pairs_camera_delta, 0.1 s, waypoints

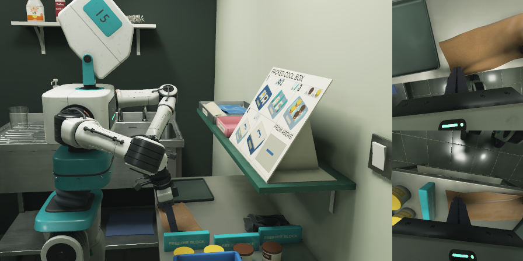R -77 345 1294, 21 94 26, -15 -24 96, 2. L -141 296 1489, 16 95 25, 14 23 -96, 2. Base. Camera 673, 1 -97 -24

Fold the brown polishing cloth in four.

R: position x=+0 y=+1 z=+0 rotation rx=-0.2 ry=-0.6 rz=+0.4 grip=-2 | L: position x=+0 y=+1 z=+0 rotation rx=+0.2 ry=-0.8 rz=+0.3 grip=-2 | base forward=+0 left=+0 turn_left=+0.0
